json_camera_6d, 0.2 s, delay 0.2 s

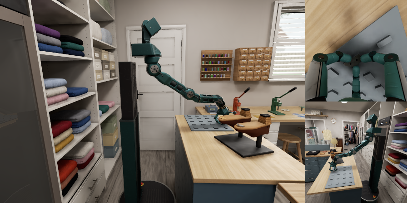R 613 201 1384, 2 98 21, -93 9 -35, 26, tips 0 -22 137, 18 11 137, -18 11 137. Base. Camera 1433, -2 -98 -21
{"arm": {"position": [0.613, 0.201, 1.384], "rotation": [0.358, 0.190, -0.914, -0.934, 0.090, -0.347], "gripper": 0.026, "thumb": [0.000, -0.022, 0.137], "index": [0.018, 0.011, 0.137], "middle": [-0.018, 0.011, 0.137]}, "base": [0.000, 0.000, 0.000]}

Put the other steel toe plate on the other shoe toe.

{"arm": {"position": [0.613, 0.201, 1.384], "rotation": [0.358, 0.190, -0.914, -0.934, 0.089, -0.347], "gripper": 0.009, "thumb": [0.000, -0.014, 0.132], "index": [0.008, 0.004, 0.130], "middle": [-0.007, 0.004, 0.129]}, "base": [0.000, 0.000, 0.000]}
